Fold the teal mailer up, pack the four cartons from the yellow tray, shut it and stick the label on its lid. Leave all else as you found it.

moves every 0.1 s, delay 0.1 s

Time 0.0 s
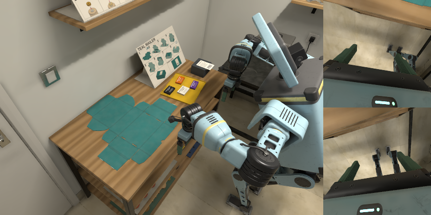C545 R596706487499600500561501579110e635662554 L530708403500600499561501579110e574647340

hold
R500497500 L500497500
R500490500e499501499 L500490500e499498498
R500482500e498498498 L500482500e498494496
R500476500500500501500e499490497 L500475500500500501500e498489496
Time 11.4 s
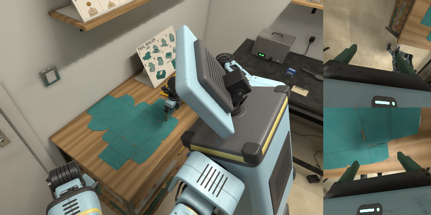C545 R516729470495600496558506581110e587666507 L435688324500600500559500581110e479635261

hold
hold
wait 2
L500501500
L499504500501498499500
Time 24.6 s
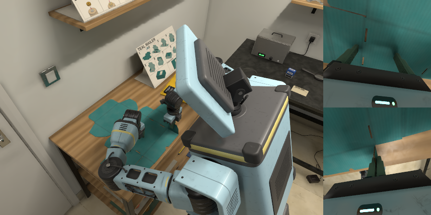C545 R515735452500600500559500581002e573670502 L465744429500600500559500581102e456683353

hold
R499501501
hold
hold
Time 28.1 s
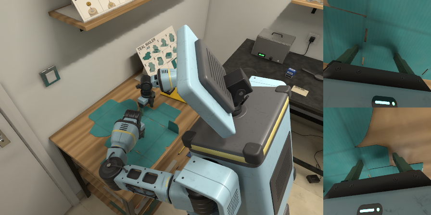C545 R477744492496600496560505580085e554674491 L465744429499600500559501581102e456683353

R496501493
R494501491
R494500492
R495498495e497496498
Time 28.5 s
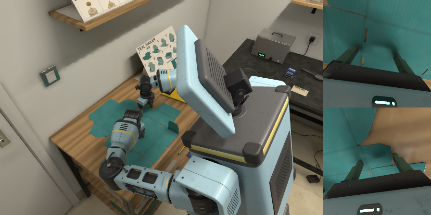C545 R476744490497600496559505581086e553674490 L465744429499600500559501581102e456684353

R496496495e498494500
R495492494
R495489493
R493485491497499501500
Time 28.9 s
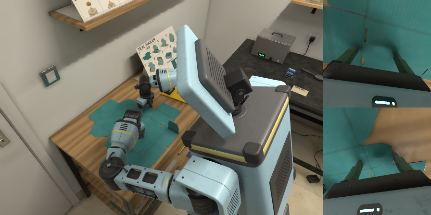C545 R475741489497600497559504581086e552672490 L465744429499600500559501581102e456684353

R492483489496499503500
R492482488493499505500
R491483487489500507500
R490484485487500508500
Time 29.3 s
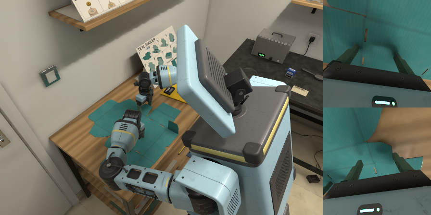C545 R474734488494600493558509581086e553670491 L465744429499600500558501581102e456684353

R489485484486499509497
R488488482487499509500
R486492479489500507490
R484498476493500504500
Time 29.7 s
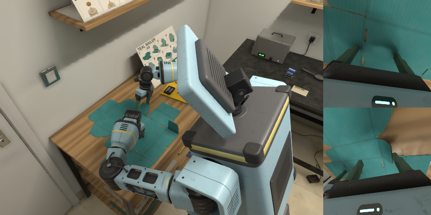C545 R470725483482596477556529577077e557670494 L465744429499600500558501581102e456684353

R482506474496499502489
R482514474e484506487
R484520478498500500492e485507486
R488527484
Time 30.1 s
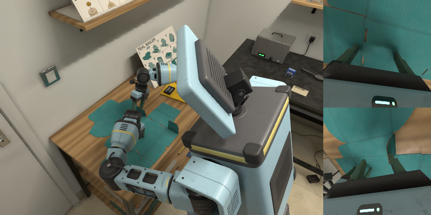C545 R463724473480594473554534577064e552670490 L465744429499600500558501581102e456684353

R489525486499500501494
R492526489
R494526493
R497517497
